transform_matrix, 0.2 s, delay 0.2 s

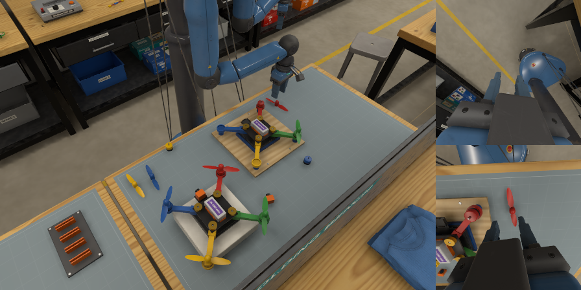R 319 -16 888, 0 -1 -100, 37 93 -1, 43. L 191 480 910, 0 0 -100, 18 -98 0, 33. Base. Camera 437 -993 1720, -23 58 -78, 93 38 0
right matrix: -0.929 0.371 0.000 0.319 0.371 0.929 -0.008 -0.016 -0.003 -0.008 -1.000 0.888; gripper: 0.043
left matrix: 0.984 0.179 -0.001 0.191 0.179 -0.984 -0.001 0.480 -0.002 0.000 -1.000 0.910; gripper: 0.033
base: 0.000 0.000 0.000

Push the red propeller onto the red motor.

right matrix: -0.931 0.366 0.003 0.321 0.366 0.931 -0.007 -0.004 -0.005 -0.006 -1.000 0.857
left matrix: 0.984 0.179 -0.001 0.191 0.179 -0.984 -0.001 0.480 -0.001 0.000 -1.000 0.910
